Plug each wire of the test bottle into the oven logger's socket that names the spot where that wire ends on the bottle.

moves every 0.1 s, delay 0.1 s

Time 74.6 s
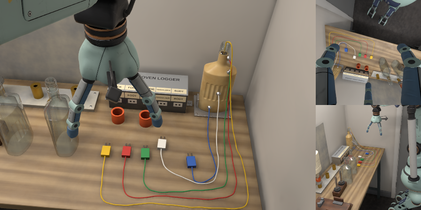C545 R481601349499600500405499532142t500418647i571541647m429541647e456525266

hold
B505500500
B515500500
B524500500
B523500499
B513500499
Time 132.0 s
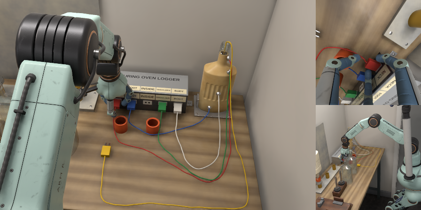C545 R468682430501599516508484598043t500469647i525515647m475514647e464570348

R502488496i499499500
R506483488498499500500
R511483479496499500500
R513490468493499501500
R512498459491499501500
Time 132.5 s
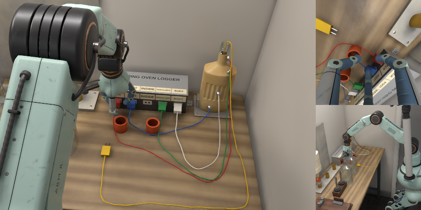C545 R472675420500599511506489599040t500472647i524514647m476514647e466562342

R508503454490499500500
R503506452490499500500
R499508452491499500500
R496508455492499500500
R491508465494499500500
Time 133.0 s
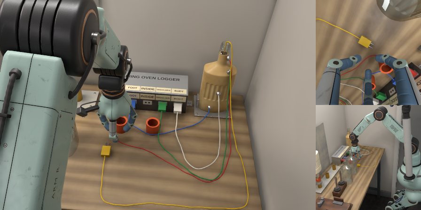C545 R473678397499600496505504600040t500472647i524514647m476514647e467556336

R487509476496499500500
R487508486
R489506494
R494503498
R497501499
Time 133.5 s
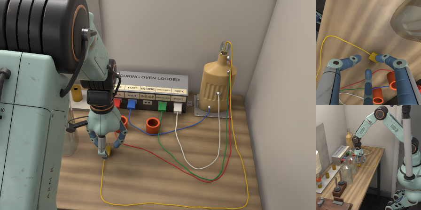C545 R466682387499600492503508600040t500472647i524514647m476514647e464553335

R499500500
hold
hold
R498505501
R496509501500501500500
R495514502
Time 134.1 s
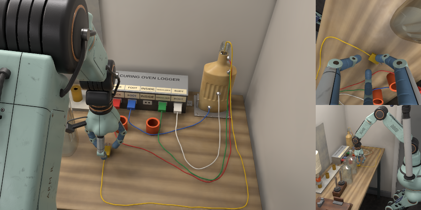C545 R466683387499600492504508600040t500472647i524514647m476514647e464555336

R497518501
R499515501
R500509500i499500500m501500500
R500505500t500507498i492495497m508495497
Rt500505500i496498500m504498500
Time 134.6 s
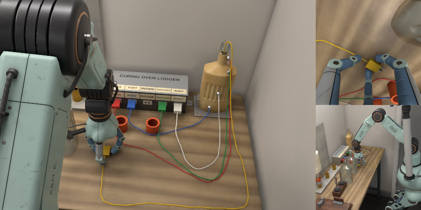C545 R465690388499600491504509600040t500472647i524514647m476514647e463558339

R500502500502500500500t500504500i497498500m503498500
R499501499505500500500t500503501i502501501m498501501
R499502498508500500500t500505500i502502501
R500503498509500500500t500503500i500501501m500501501
R500503500506500500500t500508497i489494496m511494496
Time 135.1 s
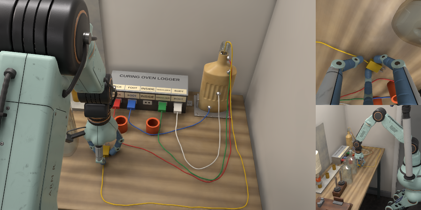C545 R464690387500600500505500600031t500479647i521512646m479512646e463556337

Rt500514493i480489490m520489490
Rt500502500i499499500m501499500
Rt500510496i488494495m512494495
Rt500519491i477488487m522489487
Rt500525486i470484479m530484479
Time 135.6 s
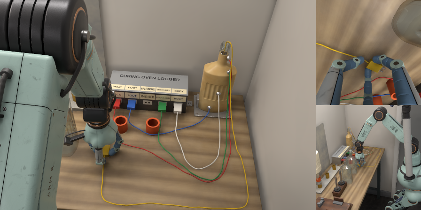C545 R464690387500600503505497600024t500481646i518509646m482509646e463555337

Rm529485480
Rt500515492m529489482
Ri471489481
Rt500514492
Ri471488481
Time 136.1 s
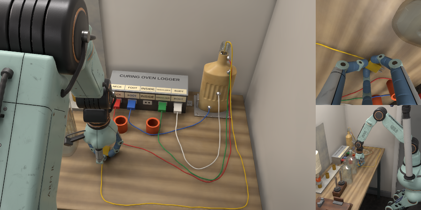C545 R465691388500600503505497600014t500491642i517505644m483504644e463555337

Rt500514491
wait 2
R500496500
R501490501
R504480503
R507472506
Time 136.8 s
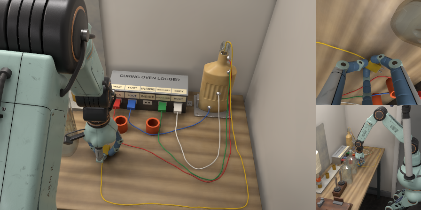C545 R465689388500600504505496600014t500491642i517505644m483504644e463554336

R514472514499500500500
R521477522498501499500
R527484530498501499500
R530491536497500499500
R530494540497500499500
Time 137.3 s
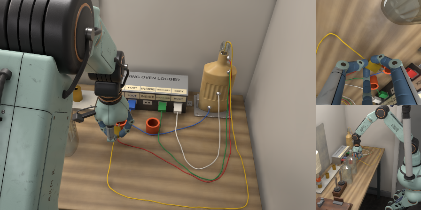C545 R474676397500600501505499600014t500491642i517505644m483504644e467552333

R529496541498501499500
R527500539498501499500
R525505536
R518513529
R510518520
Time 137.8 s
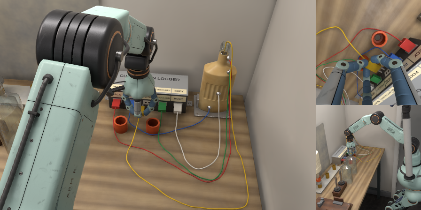C545 R490675417501600496506504600014t500491642i517505644m483504644e474569345

R505516512
R502512506
R500507503
hold
hold
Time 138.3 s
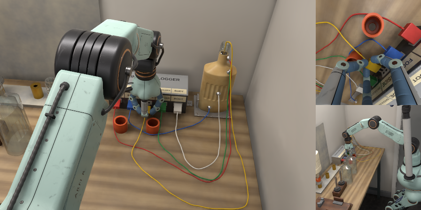C545 R493683423501600497506503600014t500491642i517505644m483504644e476579350

R500500500
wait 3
R500500501
R500500502499501500500
R500500504
R500500505
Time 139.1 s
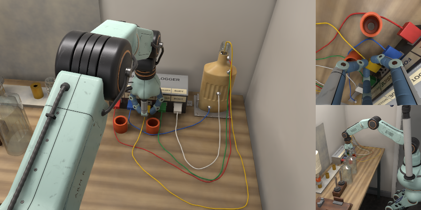C545 R493682424501600496507504600014t500491642i517505644m483504644e476580351

R500500505
R500500505
R500500505
R500500505
R500500506
